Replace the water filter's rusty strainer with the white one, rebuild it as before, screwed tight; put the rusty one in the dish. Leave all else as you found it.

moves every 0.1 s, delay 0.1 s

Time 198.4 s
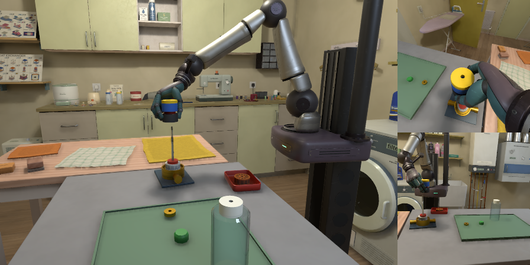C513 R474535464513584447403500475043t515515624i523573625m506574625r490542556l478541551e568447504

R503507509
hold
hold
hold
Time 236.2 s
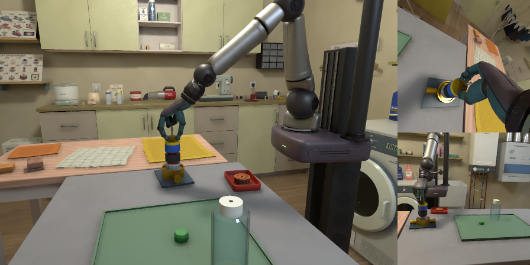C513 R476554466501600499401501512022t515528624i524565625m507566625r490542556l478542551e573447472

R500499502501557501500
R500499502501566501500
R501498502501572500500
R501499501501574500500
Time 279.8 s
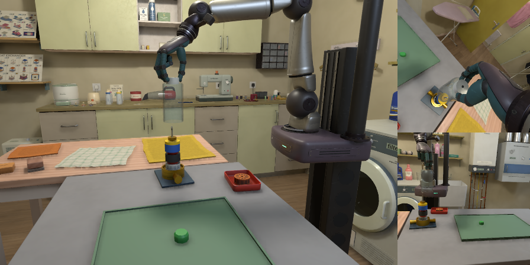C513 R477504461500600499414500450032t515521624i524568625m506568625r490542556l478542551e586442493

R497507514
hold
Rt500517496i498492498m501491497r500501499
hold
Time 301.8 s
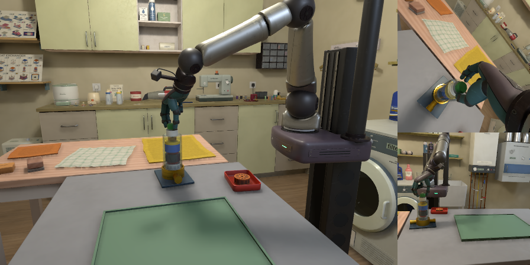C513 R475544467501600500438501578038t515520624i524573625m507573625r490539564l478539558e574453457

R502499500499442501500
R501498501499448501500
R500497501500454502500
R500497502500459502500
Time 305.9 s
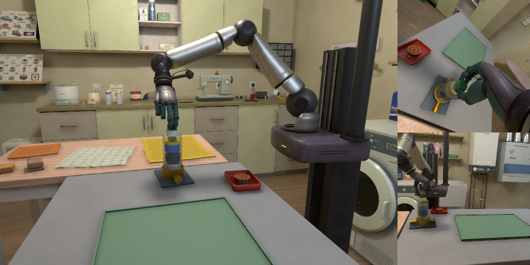C513 R476544466500600501515501401024t514527624i524566625m506565625r490540562l479539556e547460515

R502499500500573501500
R501499500500571501500m500493497r500501497l500501498
R501499500500562501500
R501499500499552501500
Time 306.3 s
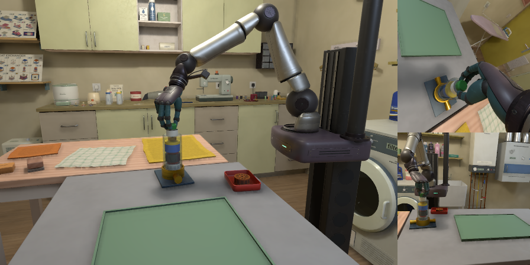C513 R476544466501600501438502421024t514527624i524566625m506565625r490540559l479540554e564448506

R501499500499544502500t504520494r499501498l500501498
R501499499500540502500
R501499499500538501500
R501499499500536501500r500502499
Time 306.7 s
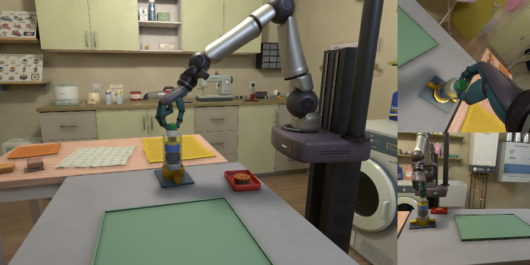C513 R476544466501600500406501465024t515527624i524566625m506565624r490541557l478541551e573444494

R501499499500536501500
R500499499501538501500
R500499499501545501500
R500498499502551501500
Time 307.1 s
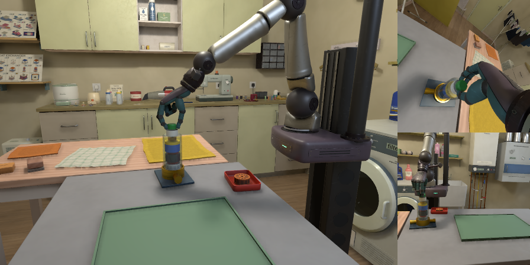C513 R476544466501600499400501506024t515527624i524566625m506565624r490543556l478541551e577445481

R500498500502559501500
R499498500502565501500e488529434
R499498500502570501500
R499498500502572501500
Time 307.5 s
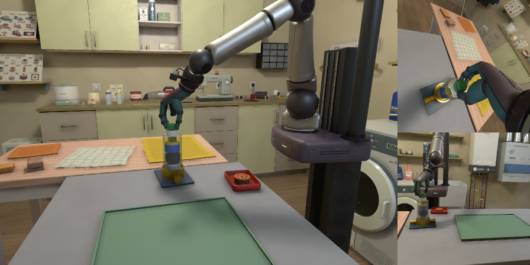C513 R476544466501600499422501563024t515527624i524566625m506565624r490543556l478541551e576450463

R499498500501572501500
R499499500501572500500
R500499501501572500500
R500499501501571500500
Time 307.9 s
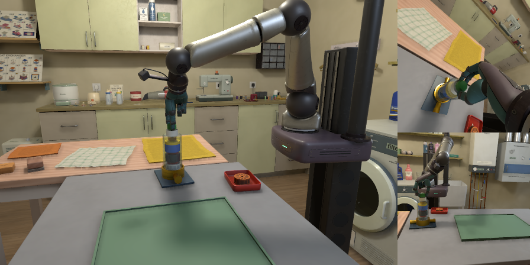C513 R476544466500600500492500600024t514527624i524566625m506565624r490543556l478541551e565464446

R500499501501564499500
R500499501500553499500
R500498501500536499500t506520494i498491498
hold
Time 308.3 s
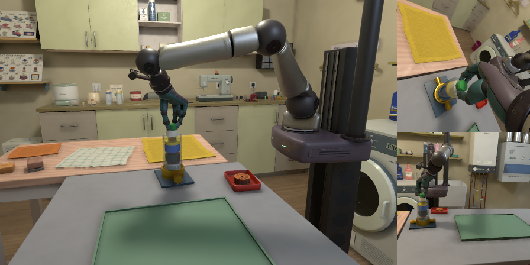C513 R476544466500600500561500580024t513527624i524566625m506566625r490543556l478541551e548477445

hold
R501499502500503500500
hold
hold
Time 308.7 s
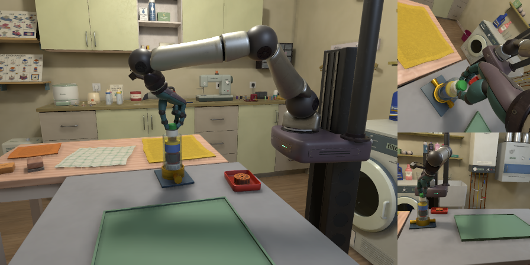C513 R476544465500600500573500568024t515528624i524567625m506566625r490543556l478541551e544479446

hold
R501499501
hold
hold
Ri498489497
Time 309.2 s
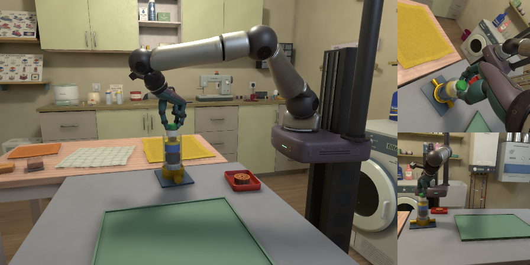C513 R476544465500600500574500568024t515528624i524567625m506566625r490543556l478541551e544479446

Rt503513496i499492498m500494498
R501499502500498500500t501504499i500498499m500498499
R500499503500494500500t500499500i500501500m500501500
R500499503500483500500t500497500i500504500m500504500
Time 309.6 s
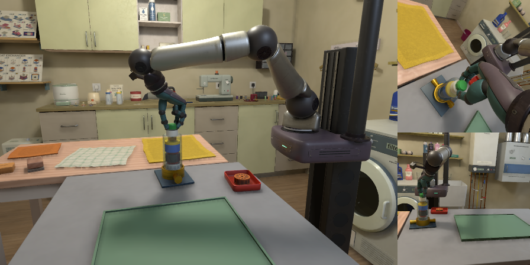C513 R476544465500600500574500568025t515527624i524567625m506566625r490543556l478541551e545479446

R500499502500470500500t500495500i500505500m500506500
R501498501500453499500t500494500i500505500m500506500r500499502l501498503
R502498500500441500500t500496500m500505500r500498506l500498505
R502498501501432500500i500501500m500502500r500498504l500499504
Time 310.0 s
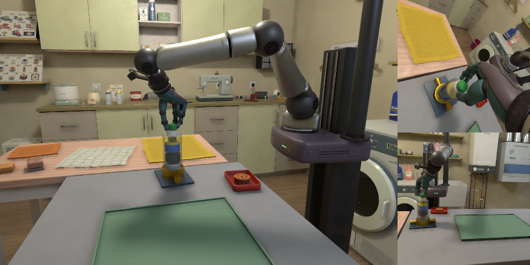C513 R475544466500600500552500585035t515522624i524572625m506572625r490543556l478541551e550475444

R502499501501429500500r500497504l500500502
R502499500501427500500m500499500r500499505l501500502
R502500500501427500500
R502500499501427500500
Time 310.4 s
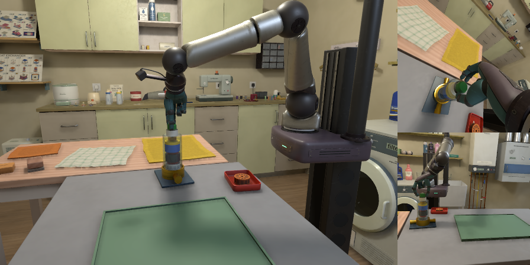C513 R475544466500600500478500598039t515520624i524573625m506574625r490539562l478540556e567461448

R502500499500428500500l500500502
R502499499500434500500r500500501
R502499500500440501500l500500502
R502498500500447501500
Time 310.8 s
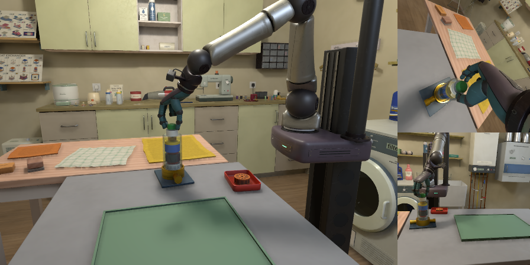C513 R476544466502600500415501552038t515520624i524573625m506573625r490540565l479539558e577449465

R501498501500454501500
R501497502499459501500
R500497502499462501500
R500497502499463501500
